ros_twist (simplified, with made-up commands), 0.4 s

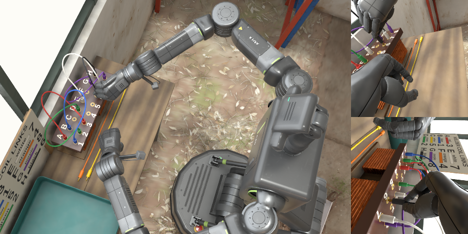R 656 -61 174, 79 4 -61, 4 99 11, 0, tips 14 38 125, 16 56 127, 6 44 67, -10 42 59, -22 41 53. L 525 64 96, -10 -23 -97, -55 82 -14, 8, tips 15 -31 124, 15 -63 125, 7 -44 74, -10 -40 66, -22 -39 60. Base. Camera 341 439 1509, 1 -35 -94, -94 -32 10

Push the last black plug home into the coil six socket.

right_twist: {linear: {x: -0.001, y: -0.003, z: -0.021}, angular: {x: -0.26, y: 0.02, z: 0.00}}
right_gripper: {position: 0.000}
right_thumb: {thumb_x: 0.001, thumb_y: 0.019, thumb_z: -0.008}
right_index: {index_x: 0.004, index_y: -0.020, index_z: -0.010}
right_middle: {middle_x: 0.000, middle_y: 0.000, middle_z: -0.007}
right_ring: {ring_x: 0.000, ring_y: 0.002, ring_z: -0.005}
right_little: {little_x: -0.001, little_y: 0.003, little_z: -0.005}
left_twist: {linear: {x: 0.000, y: 0.000, z: 0.000}, angular: {x: 0.00, y: 0.00, z: 0.00}}
left_gripper: {position: 0.008}
left_thumb: {thumb_x: 0.000, thumb_y: 0.000, thumb_z: 0.000}
left_index: {index_x: 0.000, index_y: 0.000, index_z: 0.000}
left_middle: {middle_x: 0.000, middle_y: 0.000, middle_z: 0.000}
left_ring: {ring_x: 0.000, ring_y: 0.000, ring_z: 0.000}
left_little: {little_x: 0.000, little_y: 0.000, little_z: 0.000}
cmd_vel: {linear: {x: 0.000, y: 0.000}, angular: {z: 0.000}}
